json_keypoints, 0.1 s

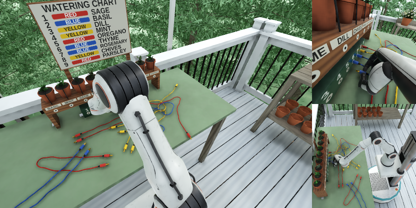R 713 -60 12, 44 0 -90, 2 -100 1, 0, tips 26 52 154, 26 79 156, 9 63 92, -14 59 82, -31 58 75. Base. Head -33 44. Camera 11 112 721, 61 -39 -69, -54 -84 0
{"arm": {"points": [660.5, -60.6, 119.4, 712.8, -50.0, 11.5, 713.3, -70.0, 11.6], "thumb": [25.6, 52.1, 154.4], "index": [26.0, 79.2, 155.8], "middle": [9.5, 63.0, 92.2], "ring": [-14.5, 58.5, 82.4], "little": [-30.8, 58.4, 74.5]}, "base": [0.0, 0.0, 0.000], "head": [-0.571, 0.766]}

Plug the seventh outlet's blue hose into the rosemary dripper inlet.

{"arm": {"points": [643.1, -63.5, 142.7, 695.3, -52.6, 34.7, 695.9, -73.0, 34.9], "thumb": [26.6, 69.0, 145.4], "index": [29.1, 62.7, 146.9], "middle": [9.5, 64.0, 89.9], "ring": [-14.4, 60.4, 80.0], "little": [-30.7, 59.2, 73.0]}}
